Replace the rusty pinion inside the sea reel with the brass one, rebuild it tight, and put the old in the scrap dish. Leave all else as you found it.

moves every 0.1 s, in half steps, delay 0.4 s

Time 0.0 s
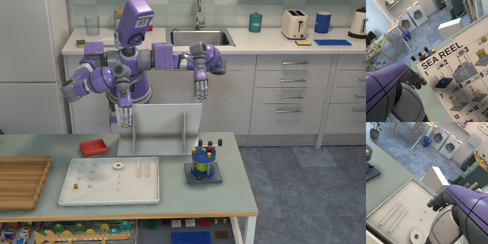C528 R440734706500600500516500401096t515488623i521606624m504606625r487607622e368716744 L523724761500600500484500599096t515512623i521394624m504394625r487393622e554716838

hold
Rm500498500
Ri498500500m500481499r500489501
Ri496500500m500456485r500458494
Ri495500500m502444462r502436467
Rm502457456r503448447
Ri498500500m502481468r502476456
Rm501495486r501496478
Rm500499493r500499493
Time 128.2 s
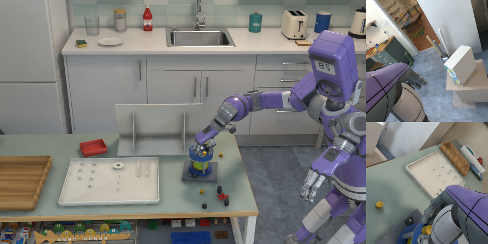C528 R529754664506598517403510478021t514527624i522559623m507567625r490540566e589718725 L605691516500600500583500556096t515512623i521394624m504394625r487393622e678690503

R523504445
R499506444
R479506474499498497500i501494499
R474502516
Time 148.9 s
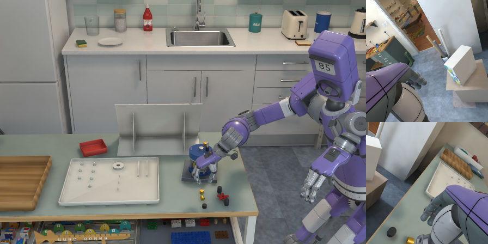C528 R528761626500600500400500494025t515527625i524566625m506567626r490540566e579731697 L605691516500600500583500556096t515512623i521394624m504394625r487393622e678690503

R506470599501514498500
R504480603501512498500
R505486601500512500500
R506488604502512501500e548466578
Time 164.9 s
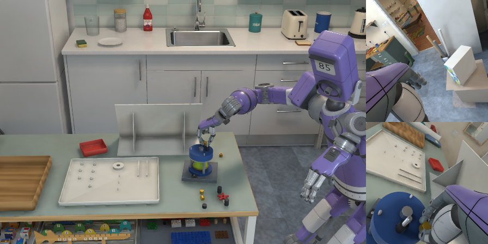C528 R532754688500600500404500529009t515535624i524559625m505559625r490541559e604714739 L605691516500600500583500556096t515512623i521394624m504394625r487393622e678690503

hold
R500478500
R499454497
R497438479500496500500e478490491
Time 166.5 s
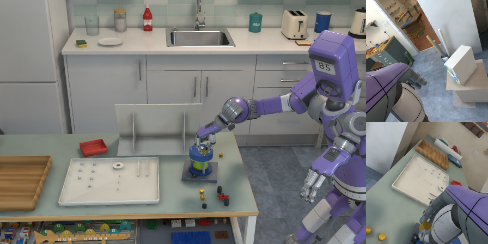C528 R529745649500600500400500507009t515536624i523560625m505559625r490542556e583724714 L605691516500600500583500556096t515512623i521394624m504394625r487393622e678690503

R499604475498482499500
R499604488499484502500
R499598497499486502500e524526510
R499578502e519518507
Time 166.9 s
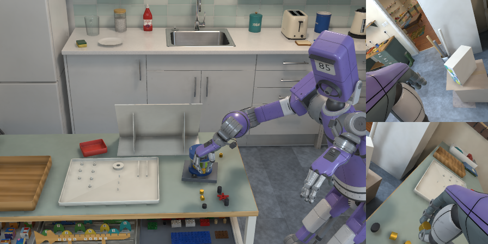C528 R527759634500600500400500494009t515536624i523560625m505559625r490542556e581730704 L605691516500600500583500556096t515512623i521394624m504394625r487393622e678690503

R501556503e514514503
R502536501
R502524501
R504518502
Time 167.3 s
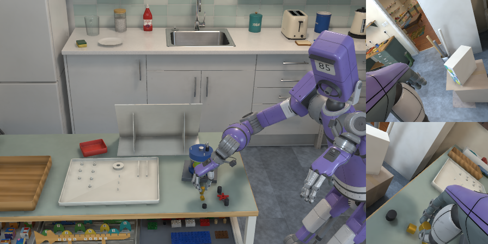C528 R527777632500600500401500484009t515536624i523560625m505559625r490542556e585737703 L605691516500600500583500556096t515512623i521394624m504394625r487393622e678690503

Rt501511497i499492497m501495498r500501500
hold
hold
hold
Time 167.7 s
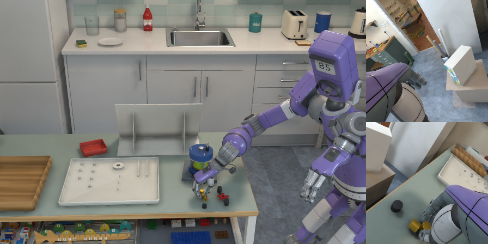C528 R528786632500600500401500483009t515536624i523560625m505559625r490542556e588739703 L605691516500600500583500556096t515512623i521394624m504394625r487393622e678690503

hold
hold
hold
hold
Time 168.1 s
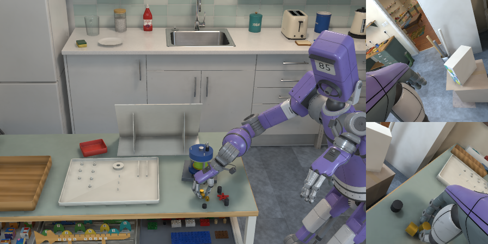C528 R527787632500600500401500483009t514535624i524558625m507559625r490543556e588739703 L605691516500600500583500556096t515512623i521394624m504394625r487393622e678690503

hold
Rt503512496
hold
hold
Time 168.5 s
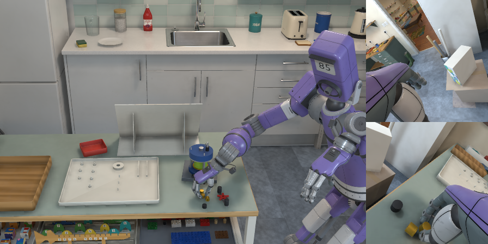C528 R527786632500600500401500483009t514535624i524558625m507559625r490543556e588739703 L605691516500600500583500556096t515512623i521394624m504394625r487393622e678690503

Rt501507498i499496499m500497499
R498502499t500501500i500499500m500499500
Rt500499500i500501500m500501500
R500502500t500498500i500502500m500502500
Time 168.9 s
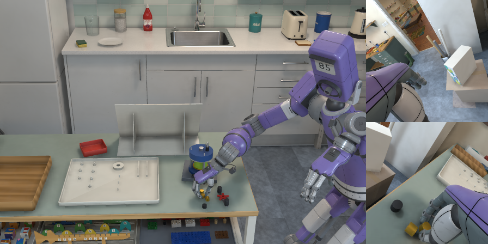C528 R527786632500600500401500483009t514535624i524558625m507559625r490543556e588739703 L605691516500600500583500556096t515512623i521394624m504394625r487393622e678690503

Rt500498500i500502500m500503500
Rt500497500i500502500m500503500
Rt500490500i500508500m500509500r500499503
Rt501486500i500512500m500509500r500499505
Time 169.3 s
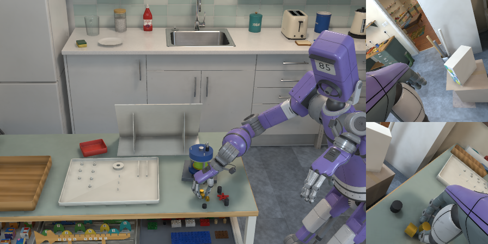C528 R527786632500600500401500483012t514534624i524560625m507560625r490543556e588739703 L605691516500600500583500556096t515512623i521394624m504394625r487393622e678690503

Rt501486500r500499505
Rt501489500i499507500r500499505
Rt501494500i499504500m500501500r500499505
Rt500501500r500499504
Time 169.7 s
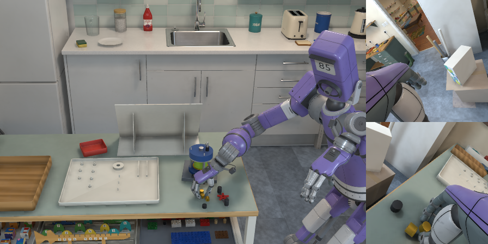C528 R527787632500600500401500483021t514529624i524565625m507567625r490543557e588739703 L605691516500600500583500556096t515512623i521394624m504394625r487393622e678690503

Ri500501500r500499503
Rt500509500i500497500m500498500r500499501
R500500500t501513499i500494500m500495499r500500497
R500498500t501514497i500493499m499494498r500500497
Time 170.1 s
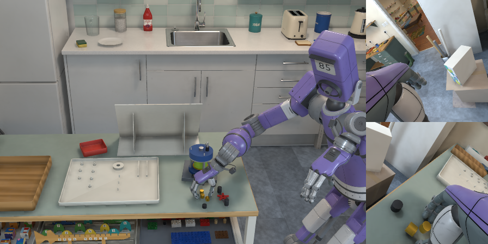C528 R527787632500600500401500483040t515517624i523573625m507571625r490541564e588739703 L605691516500600500583500556096t515512623i521394624m504394625r487393622e678690503

R498486499500496500500t501511498i500494499r500500497
R498464499500486500500t499494501i501502500m500504501r500500503
R500438500500474500500
R499414502500464500500
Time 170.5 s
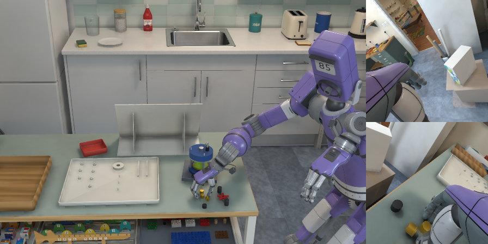C528 R527787632500600500401500483032t515524624i523571625m507569625r490540565e588739703 L605691516500600500583500556096t515512623i521394624m504394625r487393622e678690503

R500396504500458500500r500500501
R499390511500452500500
R499394524500448500500e485432544
R497398541500444500500
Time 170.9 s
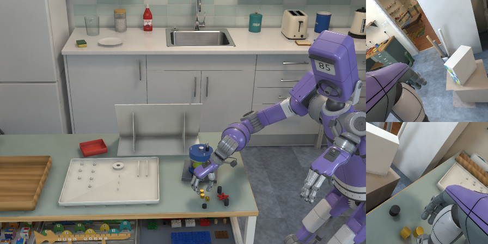C528 R527777632500600500404500470030t515525624i524570625m506570625r490540565e586736706 L605691516500600500583500556096t515512623i521394624m504394625r487393622e678690503

R498412562499444497500
R496430583499446497500
R495454598499448497500
R495470607500452500500
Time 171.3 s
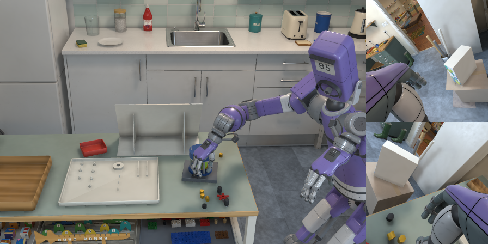C528 R527756635499600500420499440033t515523624i524571625m506571625r490540566e583724713 L605691516500600500583500556096t515512623i521394624m504394625r487393622e678690503

R496482610500450500500
R496490606501448498500
R496494597501448498500
R499498573500458500500
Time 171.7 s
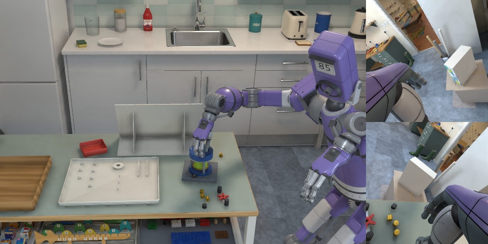C528 R527742653500600500449500414033t515523624i524571625m506571625r490540566e586713724 L605691516500600500583500556096t515512623i521394624m504394625r487393622e678690503

R499502547500472500500
R500502522
R500502504501496498500
hold
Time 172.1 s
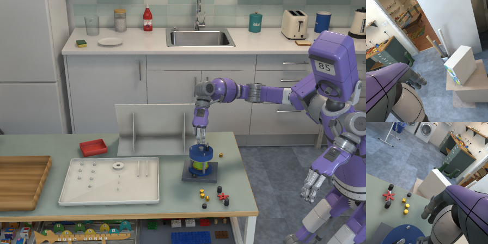C528 R526740673500600499481499402033t515523624i524571625m506571625r490540566e590709730 L605691516500600500583500556096t515512623i521394624m504394625r487393622e678690503

hold
R498520499502500501500t500502500
R498540499t501506499i499498500m500498499r500500499
R500556500t500502500i499500500m500499500r500499500
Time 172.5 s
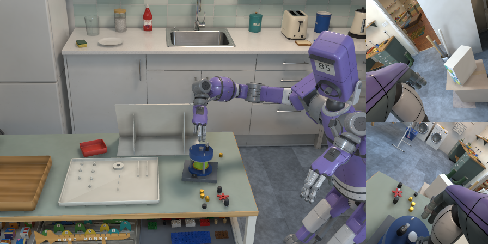C528 R526740678500600499491499400033t515523624i524571625m506571625r490540566e590709730 L605691516500600500583500556096t515512623i521394624m504394625r487393622e678690503

R499560502t500499500i500499500
R499550502r500500501
R500534500
R501516498
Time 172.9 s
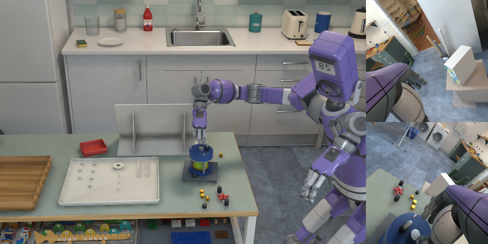C528 R526746678500600500491500400029t515526624i524570625m506570625r490540565e590710730 L605691516500600500583500556096t515512623i521394624m504394625r487393622e678690503

hold
R500502500
hold
Rt500502500i500499500m500498500
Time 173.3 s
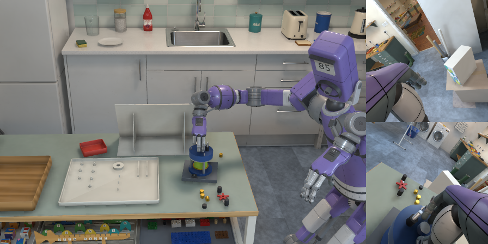C528 R526755678500600500491500400031t515524624i524570625m506570625r490540566e592714730 L605691516500600500583500556096t515512623i521394624m504394625r487393622e678690503

Rt500508500i500493500m500492500
Rt500511500i500489500m500489500
Rt500511500i500489500m500490500
Rt500503499i499500500m500499499r500500499
Rt501509497i499499499m500497498r500500497
Rt502516494i498496497m499495496
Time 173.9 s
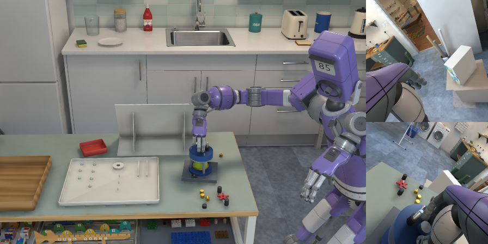C528 R526755678500600500491500400024t515527624i524566625m506565625r490540566e592714730 L605691516500600500583500556096t515512623i521394624m504394625r487393622e678690503

Ri499493498m499493497r500500497
Rt502516495i499491498m499491497r500500497
Ri499491498r500500497
Rm500492497r500500497
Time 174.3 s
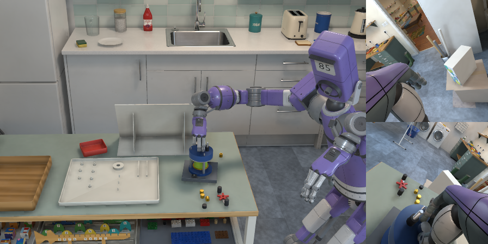C528 R526755678500600500491500400017t515531624i524563625m506562625r490540565e592714730 L605691516500600500583500556096t515512623i521394624m504394625r487393622e678690503

Rr500500497
hold
R500498500r500501497
R500488500
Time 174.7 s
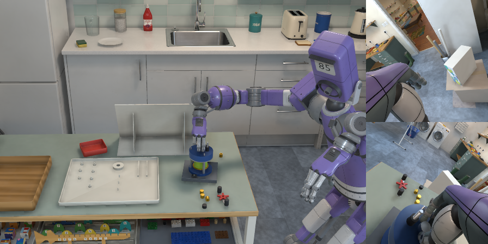C528 R526755678500600500491500400014t515532624i524562625m505560625r490540561e592714730 L605691516500600500583500556096t515512623i521394624m504394625r487393622e678690503

R500474500
R500466500t501516495r500501499
R500462500e496480503
R500448500
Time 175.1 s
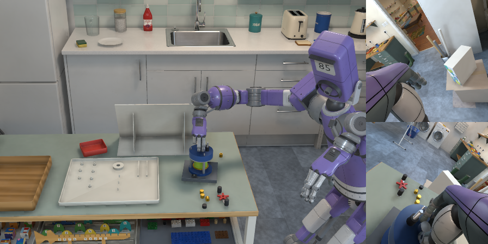C528 R526755678500600500491500400014t515532624i524562625m506560625r490541558e592714730 L605691516500600500583500556096t515512623i521394624m504394625r487393622e678690503

R498432499
R497414492500506500500
R490406479500514500500
R475436447500532500500
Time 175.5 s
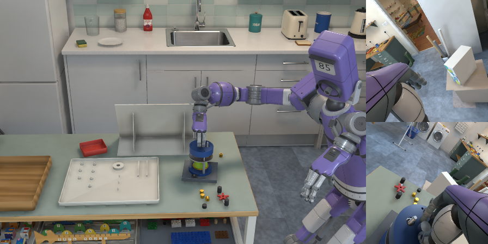C528 R526748678500600500491500400014t515532624i524562625m506560625r490542556e591712730 L605691516500600500583500556096t515512623i521394624m504394625r487393622e678690503

R460476415500550500500
R452508400500554500500
R451520397500552500500
R453526398500546500500
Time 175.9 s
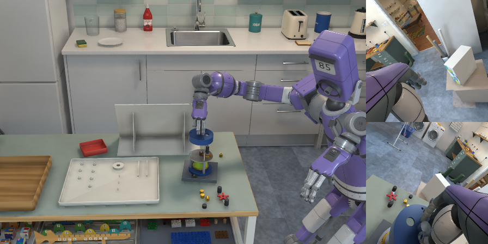C528 R524730675500600500484500401014t515532624i524562625m506560625r490542556e588707729 L605691516500600500583500556096t515512623i521394624m504394625r487393622e678690503

R451532397499546502500
R453540402501546503500e464514433
R456552409501550503500e470516431
R463568421499552502500e478526433
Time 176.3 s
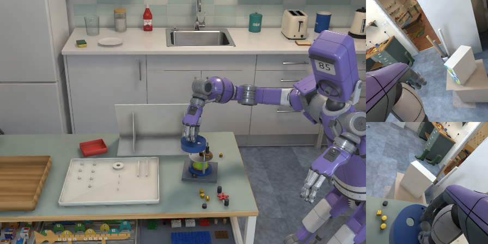C528 R516731658501600501453501412014t515532624i524562625m506560625r490542556e581708720 L605691516500600500583500556096t515512623i521394624m504394625r487393622e678690503

R469586433499554502500
R478604451499554502500
R485608468501550503500
R493616483502548501500
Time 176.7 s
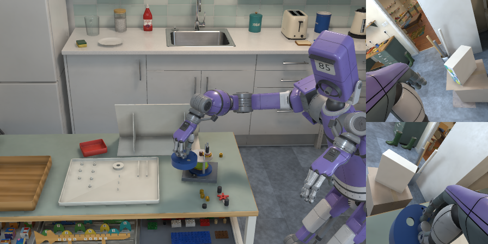C528 R505740636501600501424501435014t515532624i524562625m506560625r490542556e573711706 L605691516500600500583500556096t515512623i521394624m504394625r487393622e678690503

R498610495501542503500
R502592501499526502500
R502568501500510500500
R500544500
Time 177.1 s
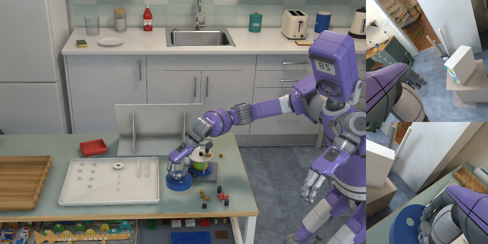C528 R501758627501600500407501464014t515532624i524562625m506560625r490542556e572720693 L605691516500600500583500556096t515512623i521394624m504394625r487393622e678690503

R500530500e501506498
R502514501
hold
R502504501
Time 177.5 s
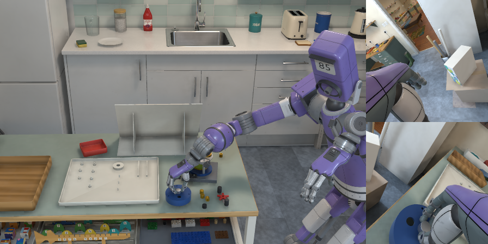C528 R501777626501600500401501483014t515532624i524562625m506560625r490542556e574728688 L605691516500600500583500556096t515512623i521394624m504394625r487393622e678690503

R500504500
Rt500512496i499494498m500495498r500501500
Rt500504499i499498499m500498499
Rt500499500i500501500m500501500r500499500
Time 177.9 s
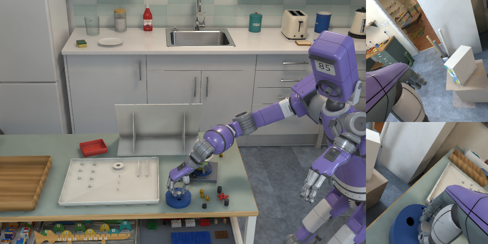C528 R501780626500600500401500483014t515532624i524561625m506560625r490542556e574729688 L605691516500600500583500556096t515512623i521394624m504394625r487393622e678690503

Rt500499500i500502500m500501500r500499500
Rt500498500i500502500m500502500
Rt500498500i500503500m500502500
Rt500494500i500506500m500507500r500500502
Rt500492500i500508500m500507500r500499505
Rt501491501i500508501r500499505
Rt501493501i500506501r500499506
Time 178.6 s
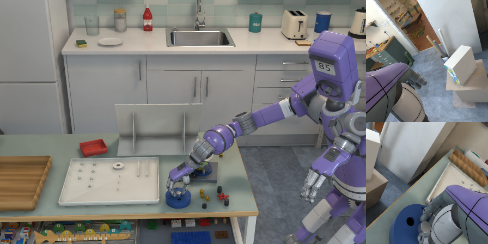C528 R501780626500600500401500483017t515531624i524563625m506562625r490542556e574729688 L605691516500600500583500556096t515512623i521394624m504394625r487393622e678690503

Rt501495501r500499505
hold
Rr500500502
R500502500t500502500i499500500
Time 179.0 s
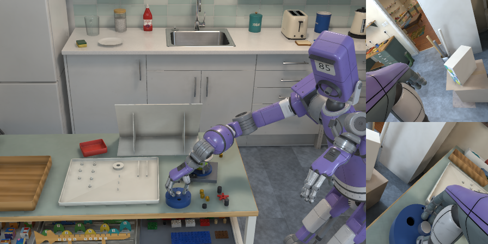C528 R501780626500600500401500483031t515523624i524570625m506569625r490541561e574729688 L605691516500600500583500556096t515512623i521394624m504394625r487393622e678690503

R500496500t500509498i500497499m500497499r500500499
R500480500t500515497i499493499m500495499r500500497
R500458500t501516496i500492498m500493498
R500436500t499495501i500501501m501503501r500500502
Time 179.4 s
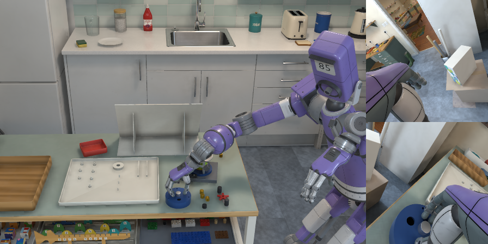C528 R501780626500600500401500483035t516521624i524572625m506570625r490540565e574729688 L605691516500600500583500556096t515512623i521394624m504394625r487393622e678690503

R500424500
R500432500
R500452500
R500476500
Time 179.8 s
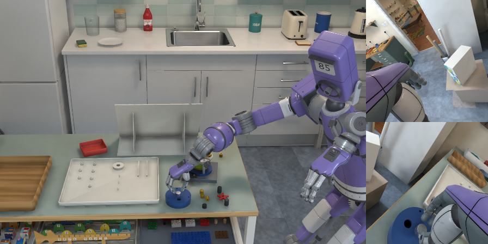C528 R501774626500600500402500483014t516536621i523565624m506564624r490540563e574727688 L605691516500600500583500556096t515512623i521394624m504394625r487393622e678690503

hold
R500498500
R500500500
hold
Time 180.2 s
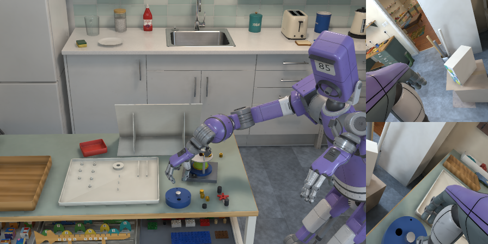C528 R501762626500600500401500483031t515524624i523570626m507570625r490540566e572723689 L605691516500600500583500556096t515512623i521394624m504394625r487393622e678690503

Rt500496501i500506501m499496498
Rt500485502i498516502m498483487
Rt501477501i495528500m499475469
Rt501470498i495529497m500478460
Rt501477497i495519496m501490467
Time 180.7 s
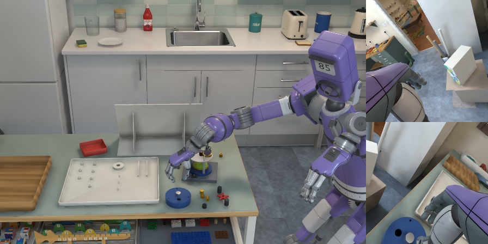C528 R501761626500600500402500483031t515524624i523570626m507570625r490540566e572722689 L605691516500600500583500556096t515512623i521394624m504394625r487393622e678690503

Ri496510497m501498480
Rt500494499m501500491
Rm500500495
hold
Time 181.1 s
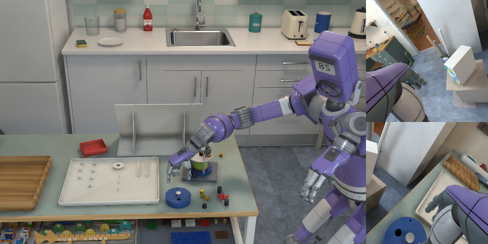C528 R501761626500600500402500483054t515502626i519596626m505545596r490540566e572722689 L605691516500600500583500556096t515512623i521394624m504394625r487393622e678690503

R500498500t500507502i500491502m500500499
R501480503499488502500t500512501i500486502
R504456509499474502500i500483501e497474528
R514436530500456500500t499512500i499487500
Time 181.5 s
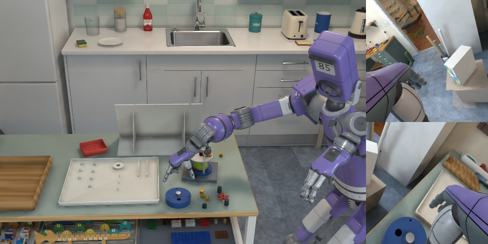C528 R501761626500600500402500483072t515488623i515606623m506543575r490540566e572722689 L605691516500600500583500556096t515512623i521394624m504394625r487393622e678690503

R523428552500442500500t499511500i499488500
R535438573500434500500t500513500i500487500
R542454586500434500500t500512500i500488500
R545470594499438497500t500511500i500488500
